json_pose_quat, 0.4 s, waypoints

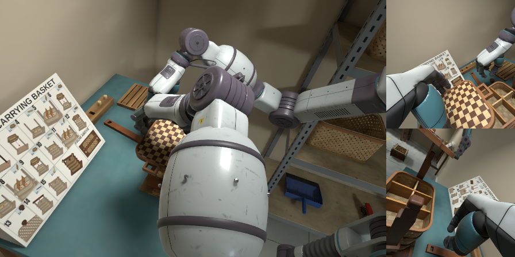R 712 -205 190, 12 2 -99, 41 91 7, 2, tips 22 42 153, 24 74 155, 9 54 93. L 612 13 317, -1 -18 -98, -99 16 -2, 119, tips 23 21 149, 30 -123 154, 7 -117 155. Base. Camera 487 456 795, 10 -71 -69, -95 -28 15
{"right": {"position": [0.712, -0.205, 0.190], "rotation": [0.058, 0.213, 0.975, 0.022], "gripper": 0.002, "thumb": [0.022, 0.042, 0.153], "index": [0.024, 0.074, 0.155], "middle": [0.009, 0.054, 0.093]}, "left": {"position": [0.612, 0.013, 0.317], "rotation": [0.062, 0.643, -0.760, 0.065], "gripper": 0.119, "thumb": [0.023, 0.021, 0.149], "index": [0.030, -0.123, 0.154], "middle": [0.007, -0.117, 0.155]}, "base": [0.000, 0.000, 0.000]}

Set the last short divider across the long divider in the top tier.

{"right": {"position": [0.770, -0.291, 0.069], "rotation": [-0.002, 0.279, 0.960, 0.001], "thumb": [0.021, 0.041, 0.153]}, "left": {"position": [0.607, -0.130, 0.321], "rotation": [-0.016, 0.692, -0.721, 0.016], "gripper": 0.106, "thumb": [0.021, 0.017, 0.150], "middle": [0.007, -0.107, 0.155]}}
